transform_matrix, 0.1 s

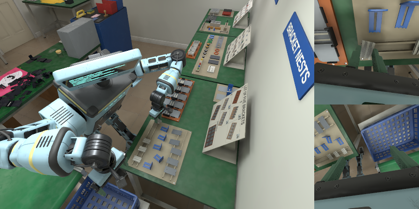R 469 -312 311, 0 0 -100, 0 -100 0, 110. L 349 160 54, -2 0 -100, -11 -99 0, 28. Base. Camera 729 -397 923, -39 56 -73, 84 54 -3
right matrix: 1.000 0.000 0.001 0.469 0.000 -1.000 0.001 -0.312 0.001 -0.001 -1.000 0.311; gripper: 0.110
left matrix: 0.994 -0.107 -0.023 0.349 -0.107 -0.994 0.000 0.160 -0.023 0.003 -1.000 0.054; gripper: 0.028
base: 0.000 0.000 0.000

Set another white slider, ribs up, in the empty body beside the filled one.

right matrix: 1.000 0.000 0.001 0.469 0.000 -1.000 0.000 -0.312 0.001 0.000 -1.000 0.311
left matrix: 0.962 -0.270 -0.035 0.347 -0.269 -0.963 0.007 0.209 -0.036 0.002 -0.999 0.055; gripper: 0.025
